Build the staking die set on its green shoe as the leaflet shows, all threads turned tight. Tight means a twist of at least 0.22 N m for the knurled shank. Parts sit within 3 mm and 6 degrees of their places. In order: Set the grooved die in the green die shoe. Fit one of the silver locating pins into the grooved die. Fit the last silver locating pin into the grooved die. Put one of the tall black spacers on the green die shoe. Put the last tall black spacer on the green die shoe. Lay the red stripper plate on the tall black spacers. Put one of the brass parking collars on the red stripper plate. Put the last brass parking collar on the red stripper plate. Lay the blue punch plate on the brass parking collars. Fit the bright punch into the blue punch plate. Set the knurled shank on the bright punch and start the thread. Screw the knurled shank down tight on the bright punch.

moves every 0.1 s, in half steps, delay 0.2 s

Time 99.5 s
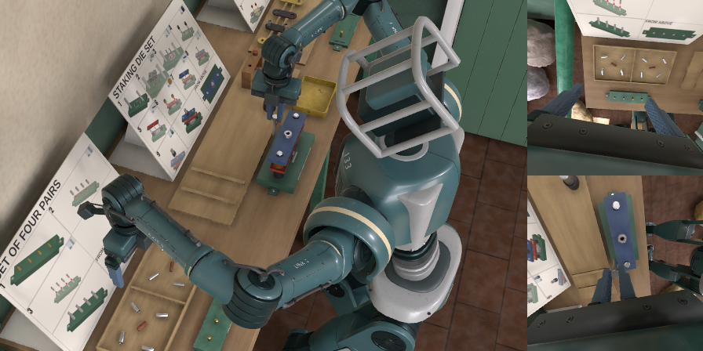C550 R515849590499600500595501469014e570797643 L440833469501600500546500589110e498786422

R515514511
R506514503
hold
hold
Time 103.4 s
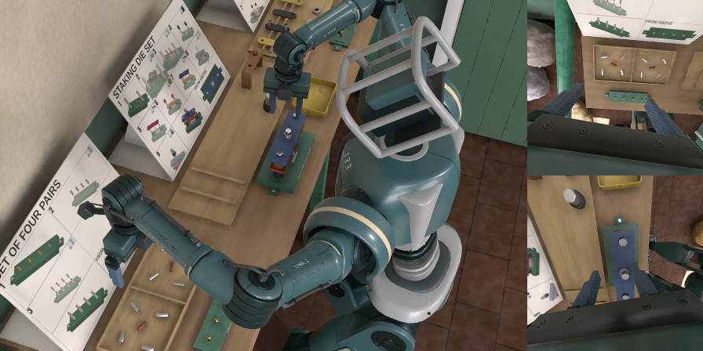C550 R517862607499600500599501488054e581807649 L440833469501600500546500589110e498786422

R485522570500466500500e515512505
R485520570500466500500e513514505
R485520570500466500500e508512503
R485522568500468500500
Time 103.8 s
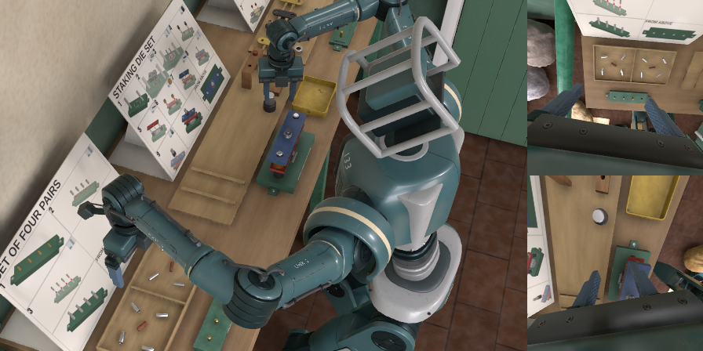C550 R514866622500600500599500513054e584810650 L440833469501600500546500589110e498786422

R484524564500468500500
R485528556500472500500
R489532547502476500500
R495534529502486500500
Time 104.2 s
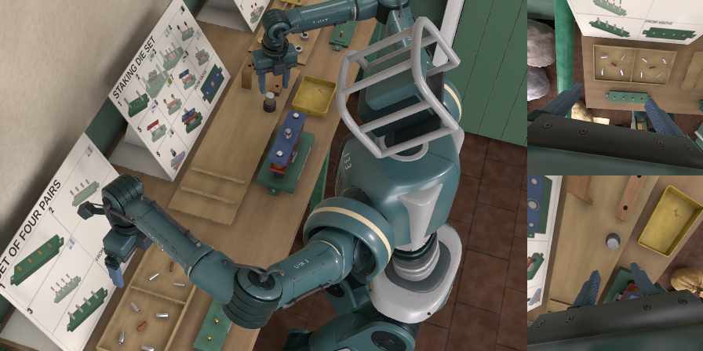C550 R511871636500600499593500536054e584813651 L440833469501600500546500589110e498786422

R497530510
R500518502
hold
hold
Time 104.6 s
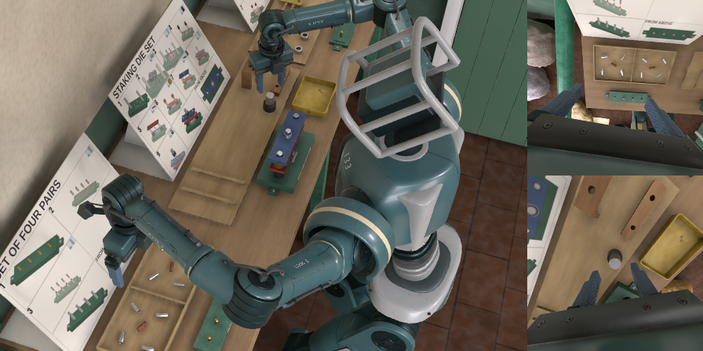C550 R509877642500600500590500544054e583815651 L440833469501600500546500589110e498786422

hold
R498516500500498500500
R498534502
R500546502
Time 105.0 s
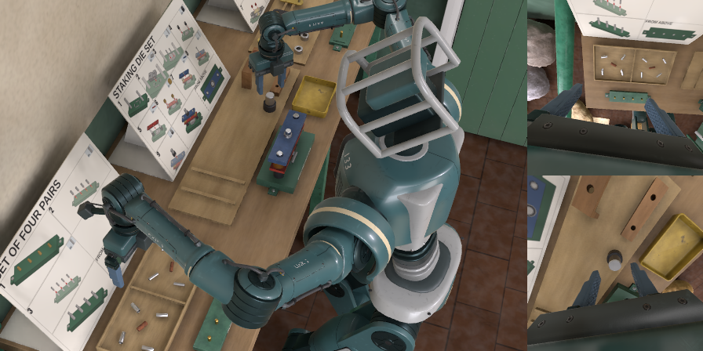C550 R509878642500600500590500544054e583816651 L440833469501600500546500589110e498786422

R502548500
R502550498
R500548500
R500538500
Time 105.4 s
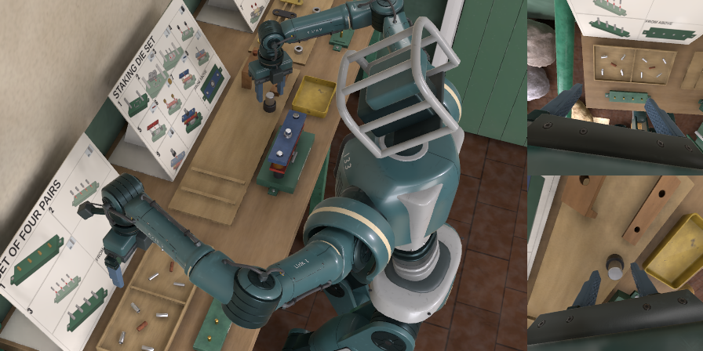C550 R510888642500600500589500545054e582819651 L440833469501600500546500589110e498786422

R500526500
R500512500
hold
hold
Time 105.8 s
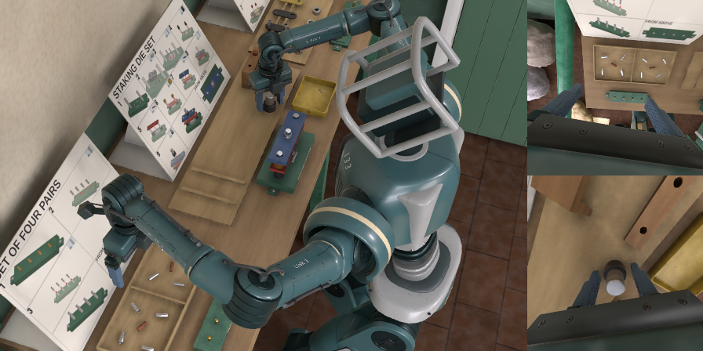C550 R509895642500600500589500545054e582822651 L440833469501600500546500589110e498786422

R500500500500500500460
R500500500500500500460
R500500500500500500460
R500500500500500500460
R500500500500500500464
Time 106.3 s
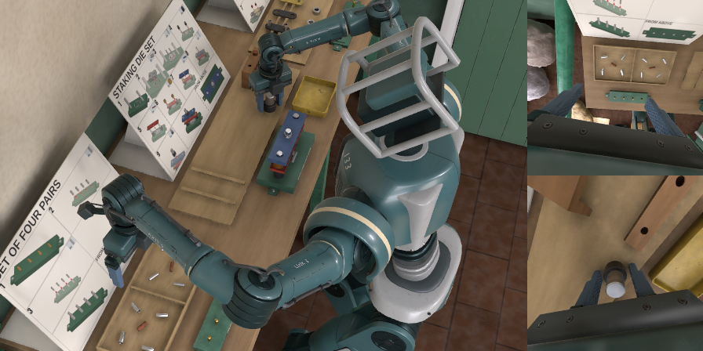C550 R509895642500600500589500545039e582822651 L440833469501600500546500589110e498786422

hold
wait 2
R500482496e502488500
R499464488500496500500e502480500
R495446466500484502500e502476500
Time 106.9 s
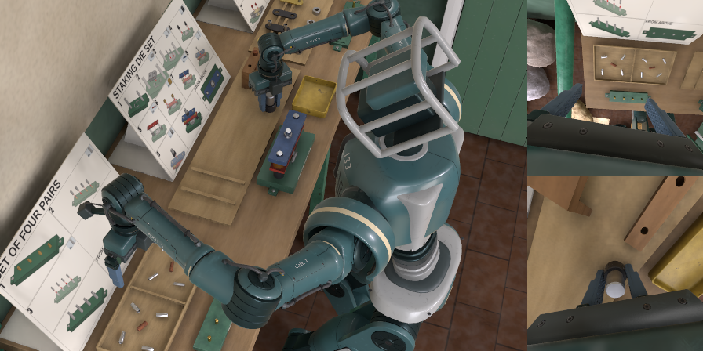C550 R510895642500600500589500545035e582821651 L440833469501600500546500589110e498786422

R494438440500474500500e492474497
R493436424500468500500
R494444418500466500500
R496446416498464500500
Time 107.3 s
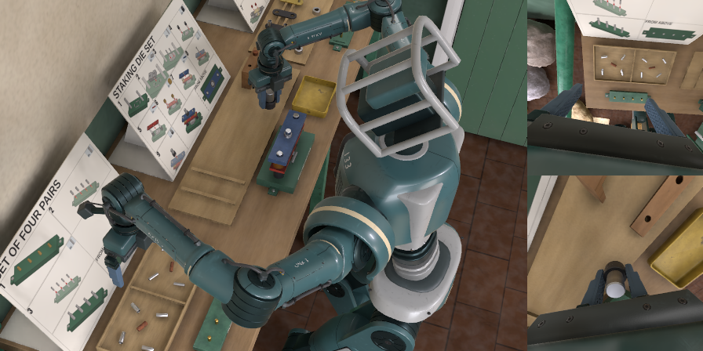C550 R509884633500600500582500557035e580816650 L440833469501600499546500589110e498786422

R498448416498464500500
R504448419500464500500
R513450422500464500500
R527452427500464500500
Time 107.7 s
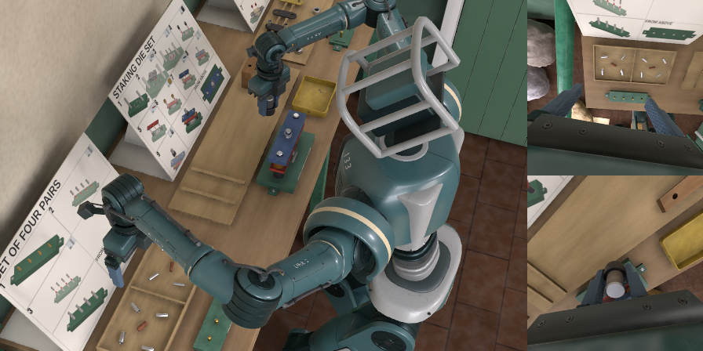C550 R508872614499600500564500577035e574811648 L440833469501600499546500589110e498786422

R540456436500466500500e497474494
R547466447498470500500e508476497
R546478459498474500500
R532500475500484500500
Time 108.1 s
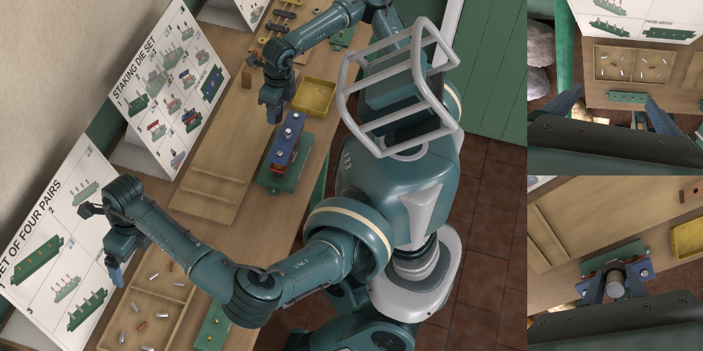C550 R515862599499600501542500591035e574806647 L440833469501600499546500589110e498786422

R515514487500492498500
R506514495
hold
hold
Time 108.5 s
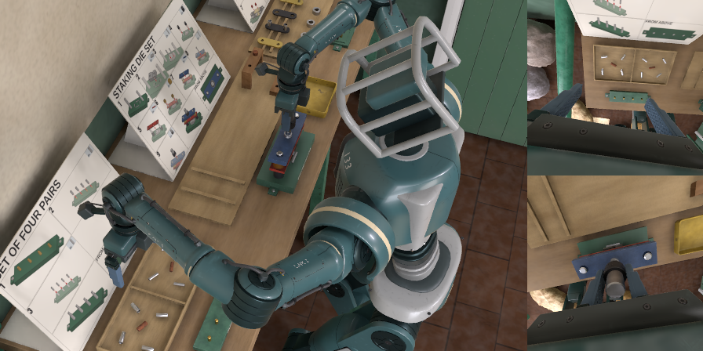C550 R520863594500600500532500595035e574806647 L440833469501600499546500589110e498786422

hold
R498502498500500502500
R498508498
R500510498
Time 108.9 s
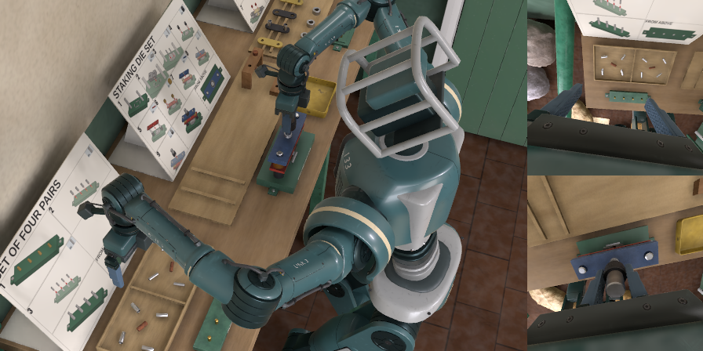C550 R520864594499600500532500595035e574807647 L440833469501600500546500589110e498786422

R500508500
R500508500
R500510500
R500514500
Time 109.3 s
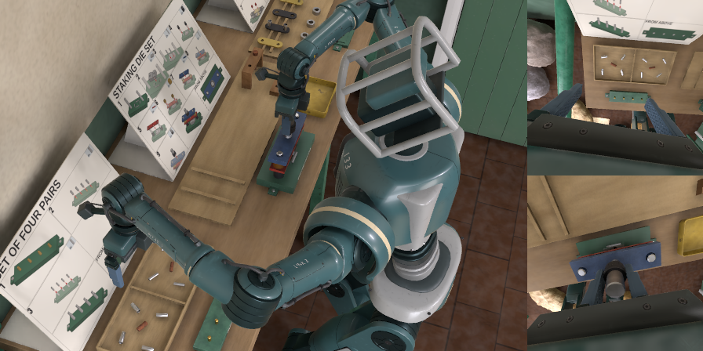C550 R520866594499600500532500595035e574808647 L440833469501600500546500589110e498786422

R500516500
R500516500
R500514500
R500508500
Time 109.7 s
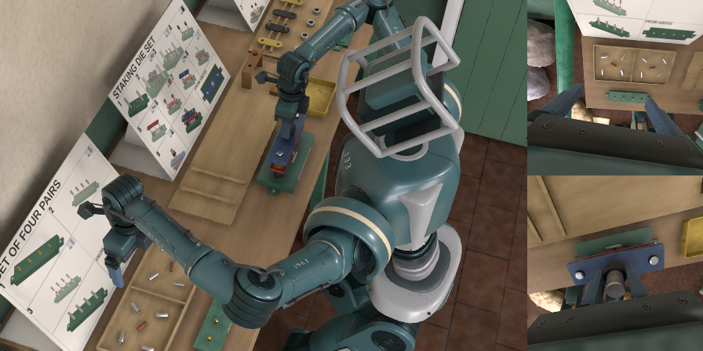C550 R520869594499600500532500595035e573809647 L440833469501600500546500589110e498786422

hold
hold
R500502500500544500500
R500502500500590500500e500492498
R500502500500608500500
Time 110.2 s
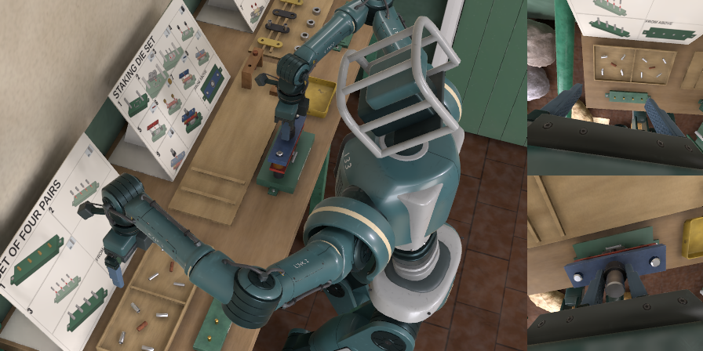C550 R520870594499600500535500594035e573810648 L440833469501600500546500589110e498786422

R500502500500608500500
R500502500500606500500e500494500
R500502500500606500500
R500502500500608500500
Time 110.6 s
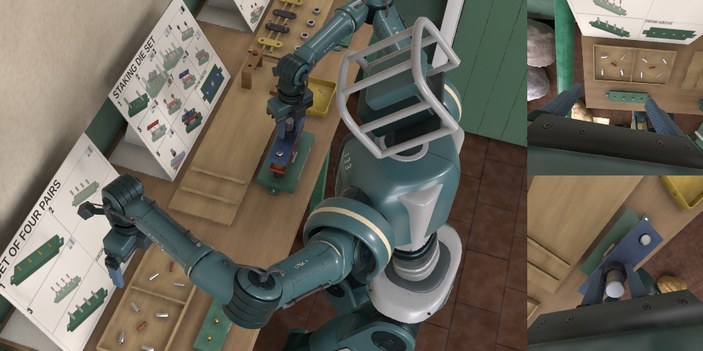C550 R520870594499600501591501541035e573808647 L440833469501600500546500589110e498786422

R500502500500608502500e500492498
R500502500500608502500
R500502500500608502500
R500502500500608500500e500492498
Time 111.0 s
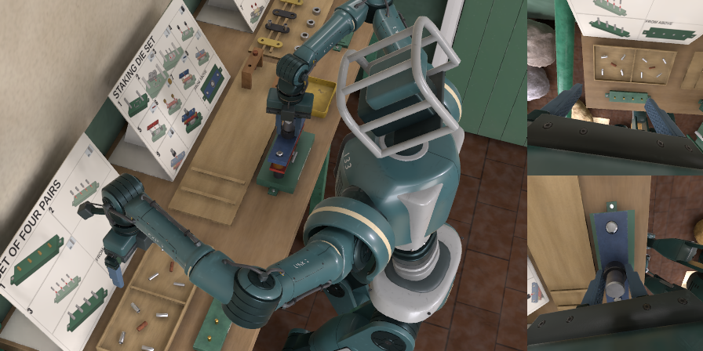C550 R520870594499600501593501463035e573807647 L440833469501600500546500589110e498786422

R500502500500606500500
R500502500500608502500
R500502500500608502500e502488498
R500502500500606502500
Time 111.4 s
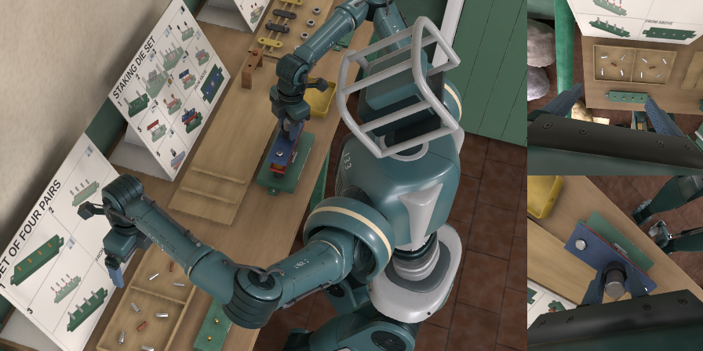C550 R520870594499600500538500407035e573806647 L440833469501600500546500589110e498786422

R500502500500606500500
R500502500500608500500
R500502500500608500500e498490496
R500502500500606500500
